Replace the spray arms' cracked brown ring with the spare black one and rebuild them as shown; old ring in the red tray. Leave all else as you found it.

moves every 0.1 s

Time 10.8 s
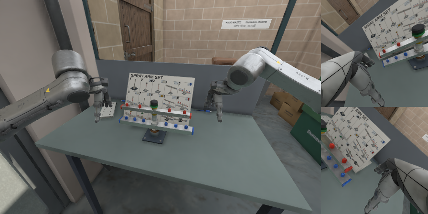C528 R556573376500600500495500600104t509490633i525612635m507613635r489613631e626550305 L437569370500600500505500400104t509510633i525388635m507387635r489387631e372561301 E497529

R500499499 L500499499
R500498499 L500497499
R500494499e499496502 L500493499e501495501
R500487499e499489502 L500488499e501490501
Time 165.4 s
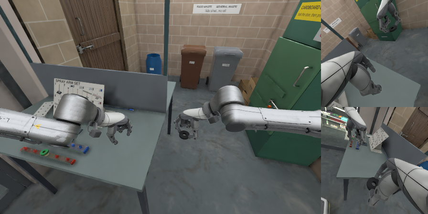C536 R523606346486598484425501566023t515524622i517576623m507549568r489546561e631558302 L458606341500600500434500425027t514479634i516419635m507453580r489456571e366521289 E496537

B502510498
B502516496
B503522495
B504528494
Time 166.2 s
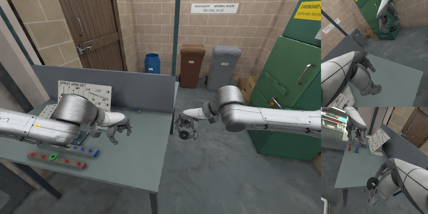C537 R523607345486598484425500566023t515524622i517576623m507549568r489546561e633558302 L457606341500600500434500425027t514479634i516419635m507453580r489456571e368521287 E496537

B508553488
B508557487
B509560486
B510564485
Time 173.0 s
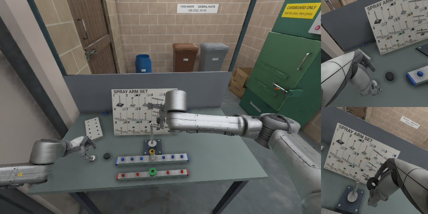C537 R497613374479598502506499600023t515524622i517576623m507549568r489546561e594580325 L409648350528596506519500402031t513482634i516416635m507453580r489456571e349555264 E496537

R484498499500501500500e482498508 L474521503500486496500
R492498498 L481516503500489497500
L488510502500493498500
R501499499501500500500 L495504500
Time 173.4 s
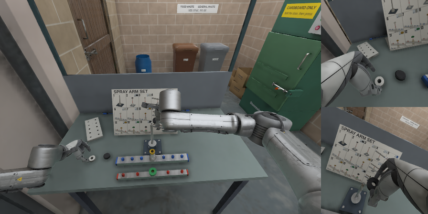C537 R494612374479598502507499600023t515524622i517576623m507549568r489546561e589579328 L401655352532594509532499405031t513482634i516416635m507453580r489456571e349561262 E496537

L499501499
hold
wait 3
R502499499 L502498499
L503498500
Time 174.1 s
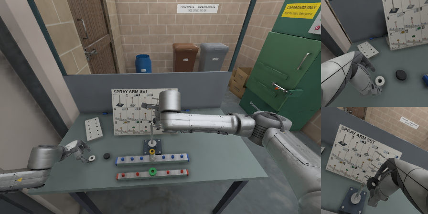C537 R494612374480598503507498600023t515524622i517576623m507549568r489546561e589579328 L401655352531594510532499405031t513482634i516416635m507453580r489456571e348561262 E496537

hold
hold
hold
R494499498
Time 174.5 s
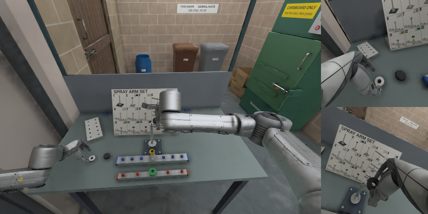C537 R494612374480598503507498600023t515524622i517576623m507549568r489546561e589579327 L401655352531594510532499405031t513482634i516416635m507453580r489456571e348561262 E496537

R488499497
R485499497
R486500498
R490503498
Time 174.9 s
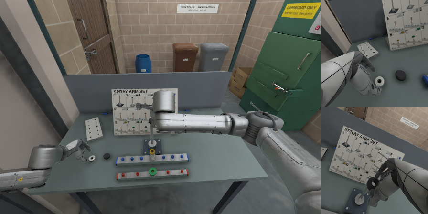C537 R488612373480598503507498600023t515524622i517576623m507549568r489546561e583580329 L401655352531594510532499405031t513482634i516416635m507453580r489456571e349561262 E496537

R496505498
R500507498
R501508499
R501510499
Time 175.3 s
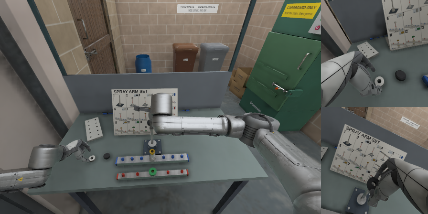C537 R486616373480598503507498600023t515524622i517576623m507549568r489546561e582582329 L401655352531594510532499405031t513482634i516416635m507453580r489456571e348561262 E496537

R501512499
R501513499500500501500e502507497
R502516499500500503500e503508496
R502523499500500505500
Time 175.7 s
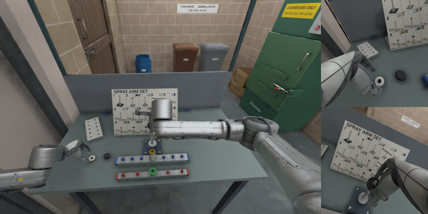C537 R486622373478598503507499600023t515524622i517576623m507549568r489546561e583585327 L401655352531594510532499405031t513482634i516416635m507453580r489456571e349561262 E496537

R502530499500500508500
R502535499500500508500
R502537499500500506500
R502539499500500504500e502521488
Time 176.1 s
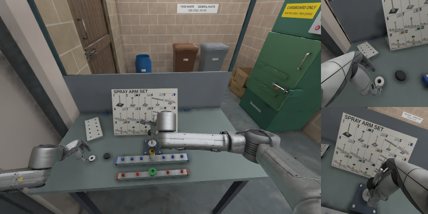C537 R486636373469595502507500600023t515524622i517576623m507549568r489546561e586596321 L401655352531594510532499405031t513482634i516416635m507453580r489456571e348561262 E496537

R501539499
R501534499
R501527499
R501518499
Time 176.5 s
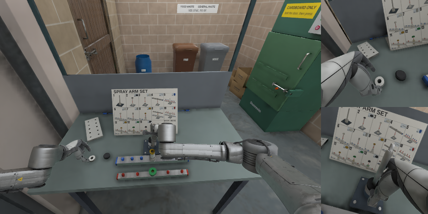C537 R486651373467595502507500600023t515524622i517576623m507549568r489546561e586603317 L401655352531594510532499405031t513482634i516416635m507453580r489456571e349561262 E496537

R501511499
R501507499
R501506499
R501504499
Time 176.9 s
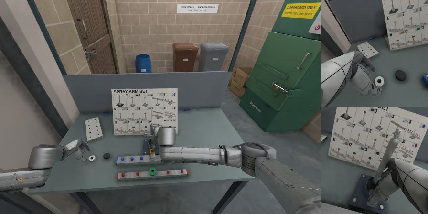C537 R486655373467594502507500600023t515524622i518576623m507549568r489546561e585606316 L401655352531594510532499405031t513482634i516416635m507453580r489456571e348561262 E496537

hold
hold
hold
Rt500503499i500498499 L503504500500499500500
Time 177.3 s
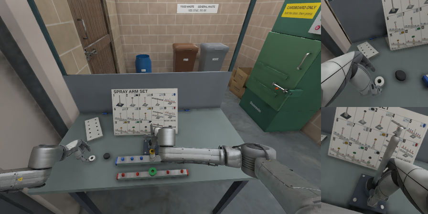C537 R486656373467594502507500600023t515524622i518576623m507549568r489546561e585606315 L401655352531594510532499405031t513482634i516416635m507453580r489456571e349561262 E496537

Rt500499500i500499500 L504510502
Ri500501500 L504513502
Rt500499500 L503514502
Rt500499500i500501500 L503513500e504510507
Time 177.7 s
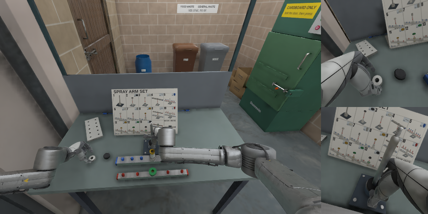C537 R486656373467594502507500600025t515522622i517577624m507549568r489546561e585606315 L402660353531594510533499406031t513482634i516416635m507453580r489456571e350566264 E496537

Rt500499500i500501500 L502509499
Rt499495501i499505500m500500501r500500501 L501504499
Rt498493505i499509504m500499505r500498505 L500502499500500501500
Rt499495503m500498508r500497507
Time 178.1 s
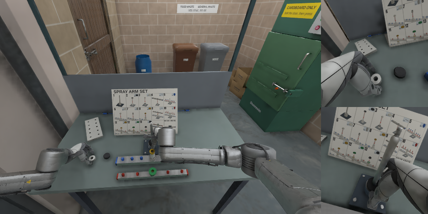C536 R486655373467594502507500600032t514517624i516583625m507548570r489545563e585606316 L403662353531595510533499406031t513482634i516416635m507453580r489456571e350567265 E496537

Rt500498502m500498508r500498507 Lt500498500i500502500
Rm500500506r500500505 Lt501494500i500505500
Rm500500504 Lt501495500
Rt500499500r500500502 Li500505500
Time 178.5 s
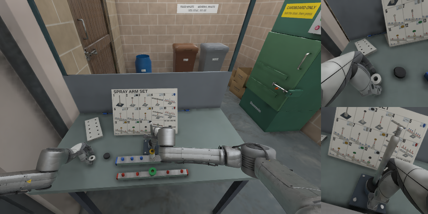C536 R486655373467594502507500600035t514516626i516587627m507547579r489544570e585606316 L403662353531595509533498406029t513482634i516420635m507453580r489456571e350567265 E496537

Rm500500501 Lt501495500i500505500
Li500505500
Li500505500
Lt501494500i500505500
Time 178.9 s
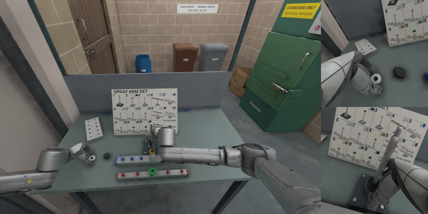C536 R486655373467594502507500600036t513515626i516587627m507547580r489543571e585606316 L403662353531595509533498406026t513481634i516425635m507453580r489456571e350567265 E496537

Li500505500
Lt501493500i500505500
Lt501493500i500505500
Lt501492500i500505500
